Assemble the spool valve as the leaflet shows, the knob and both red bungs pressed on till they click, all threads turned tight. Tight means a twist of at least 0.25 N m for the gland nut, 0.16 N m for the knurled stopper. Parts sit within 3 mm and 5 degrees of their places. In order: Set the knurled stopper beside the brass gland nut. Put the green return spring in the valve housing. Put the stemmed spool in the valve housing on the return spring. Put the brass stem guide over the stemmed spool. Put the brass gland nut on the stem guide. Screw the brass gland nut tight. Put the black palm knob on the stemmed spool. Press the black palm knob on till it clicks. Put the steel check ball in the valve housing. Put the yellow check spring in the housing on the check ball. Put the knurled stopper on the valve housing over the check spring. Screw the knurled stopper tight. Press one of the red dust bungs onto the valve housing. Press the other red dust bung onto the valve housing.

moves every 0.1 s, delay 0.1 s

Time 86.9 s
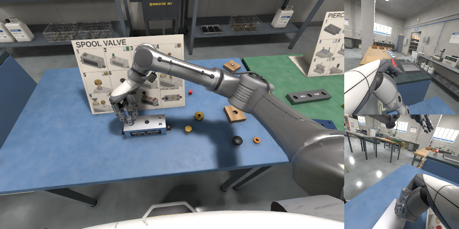C554 R460621334508593464405497469007t516532634i517562635m507549568r488546560e561589334 L364562309486566574598518503104t509510633i525388635m506387635r489387631e349556205 E494554

R501505499
R501506499
R501506499
hold
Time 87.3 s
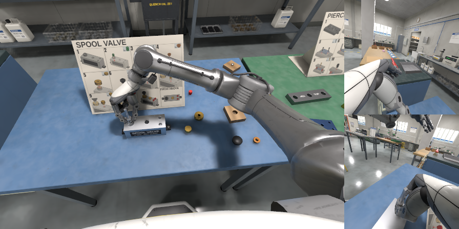C554 R459622334508593464405497470007t516532634i517562635m507549568r488546560e560590334 L364562310486566574598518503104t509510633i525388635m506387635r489387631e349556205 E494554

hold
R502502498
hold
hold
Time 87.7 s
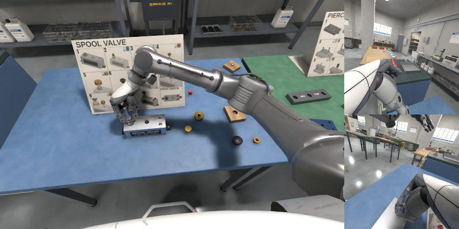C554 R460623334508593464405497470006t516533634i517562635m507549568r488546560e560590334 L364562309486566574598518503104t509510633i525388635m506387635r489387631e349556205 E494554

R501500499
R501497499
R501494499
R501493499
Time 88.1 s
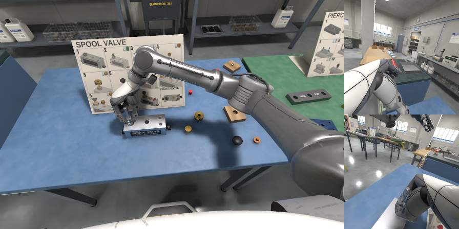C554 R460622334508593464405497470006t516532634i517562635m507549568r488546560e560589334 L364562309486566574598518503104t509510633i525388635m506387635r489387631e349556205 E494554

R501495499
R501497499
hold
hold
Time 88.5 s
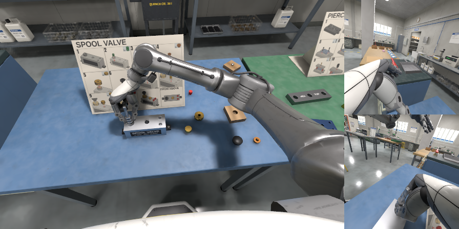C554 R459621334508593464405497469006t516532634i517562635m507549568r488546560e560589335 L364562309486566574598518503104t509510633i525388635m506387635r489387631e349556205 E494554

R502498498505500502500
R503498496510500504500
R504499496507500503500
R503499498503500501500
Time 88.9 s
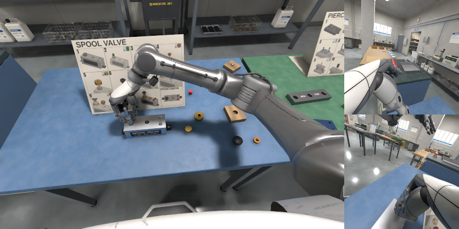C554 R460621333505596472405496469006t516532634i517562635m507549568r488546560e564589334 L364562309486566574598518503104t509510633i525388635m506387635r489387631e349556205 E494554

hold
hold
hold
R501501499
